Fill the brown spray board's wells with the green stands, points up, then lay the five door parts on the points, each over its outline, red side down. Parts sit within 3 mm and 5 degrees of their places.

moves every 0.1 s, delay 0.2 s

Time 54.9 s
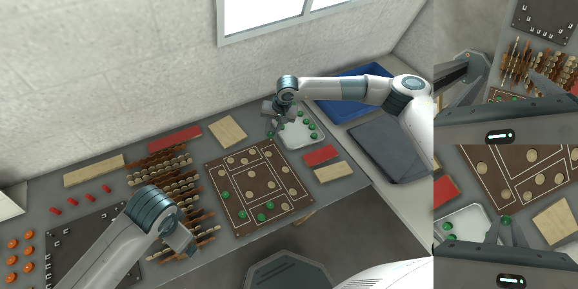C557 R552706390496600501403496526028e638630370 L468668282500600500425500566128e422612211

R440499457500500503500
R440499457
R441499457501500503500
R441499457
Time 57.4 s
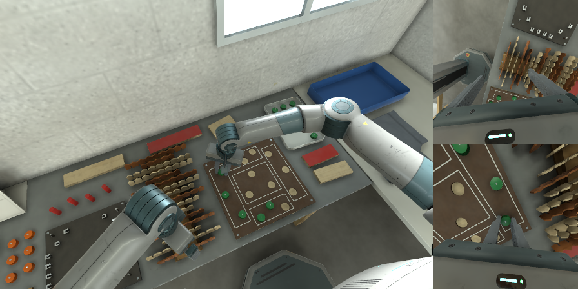C557 R500716353493600502404492526028e590638358 L468668282500600500425500566128e422611211

hold
hold
hold
hold
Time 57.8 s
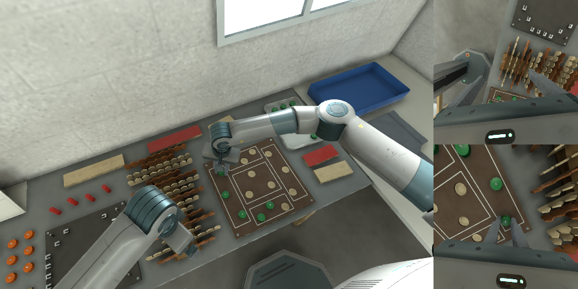C557 R500716353499600500403499526028e585638355 L468668282500600500425500566128e422611211

R502502499
R502500499
hold
hold
R503501499
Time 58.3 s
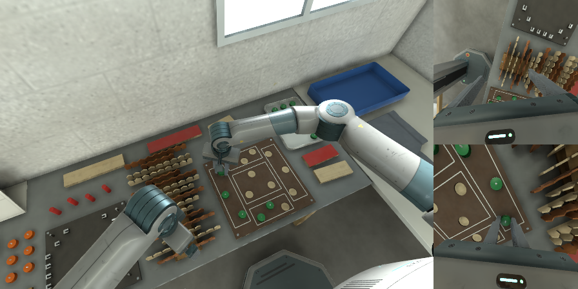C557 R500716353500600500403500526028e585638355 L468669282500600500425500566128e422611211

R503502499
R502503499
R502504499
hold
hold
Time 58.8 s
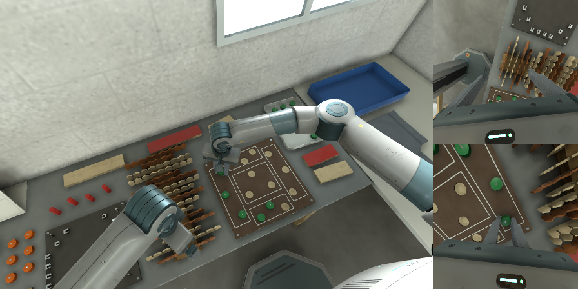C557 R500716353499600500403499526028e585638356 L468668282500600500425500566128e422611211

R502502499
R502500499
hold
hold
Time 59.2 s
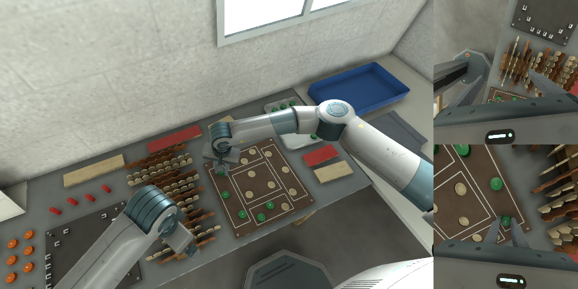C557 R500716353499600500403499526028e585638356 L468668282500600500425500566128e422611211

hold
R503500498
hold
R503500500
hold
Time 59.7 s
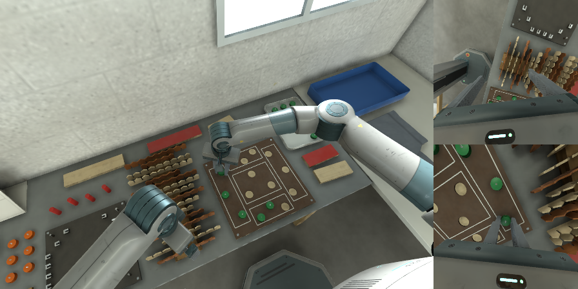C557 R500717353500600500403500526028e585638355 L468668282500600500425500566128e422611211

R501499501
R500499501
R499499500
hold
